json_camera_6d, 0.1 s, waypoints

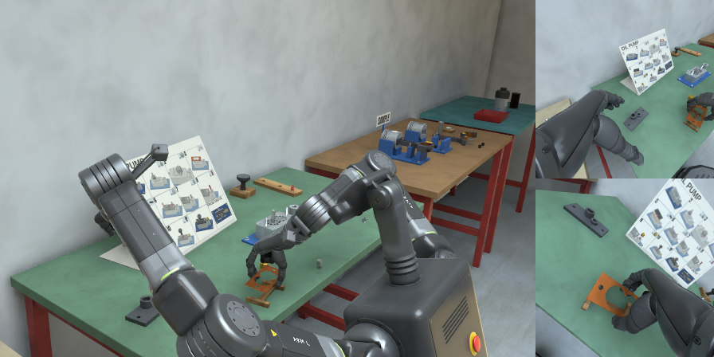R -4 248 1331, -6 94 33, -90 -20 39, 48, tips 15 13 125, 24 77 126, 6 76 125, -10 41 62, -22 40 56. L -235 107 1033, 35 73 59, 63 29 -73, 96, tips 15 12 123, 21 -106 124, 4 -106 125, -13 -107 122, -28 -104 102. Base. Camera 714, 5 -94 -33
{"right": {"position": [-0.004, 0.248, 1.331], "rotation": [-0.431, 0.277, -0.859, -0.900, -0.197, 0.388], "gripper": 0.048, "thumb": [0.015, 0.013, 0.125], "index": [0.024, 0.077, 0.126], "middle": [0.006, 0.076, 0.125], "ring": [-0.010, 0.041, 0.062], "little": [-0.022, 0.040, 0.056]}, "left": {"position": [-0.235, 0.107, 1.033], "rotation": [0.697, -0.624, 0.355, 0.625, 0.286, -0.726], "gripper": 0.096, "thumb": [0.015, 0.012, 0.123], "index": [0.021, -0.106, 0.124], "middle": [0.004, -0.106, 0.125], "ring": [-0.013, -0.107, 0.122], "little": [-0.028, -0.104, 0.102]}, "base": [0.000, 0.000, 0.000]}

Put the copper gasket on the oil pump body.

{"right": {"position": [0.004, 0.193, 1.381], "rotation": [-0.431, 0.272, -0.860, -0.900, -0.199, 0.388], "gripper": 0.046, "thumb": [0.015, 0.015, 0.124], "index": [0.024, 0.077, 0.125], "middle": [0.006, 0.075, 0.125], "ring": [-0.010, 0.041, 0.064], "little": [-0.021, 0.040, 0.057]}, "left": {"position": [-0.235, 0.107, 1.034], "rotation": [0.698, -0.623, 0.354, 0.625, 0.289, -0.725], "gripper": 0.096, "thumb": [0.015, 0.012, 0.123], "index": [0.021, -0.106, 0.124], "middle": [0.004, -0.106, 0.125], "ring": [-0.013, -0.107, 0.122], "little": [-0.028, -0.104, 0.102]}, "base": [0.000, 0.000, 0.000]}
